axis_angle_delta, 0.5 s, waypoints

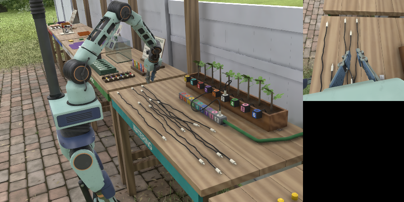R 524 350 988, 3 55 -84, 96 22 17, 24. Base. Camera -160 -1485 1595, 32 87 -36, 92 -38 -9

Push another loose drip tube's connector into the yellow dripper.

position: -1.4 8.3 -7.1; rotation: 0.59 0.57 -0.58 20.3
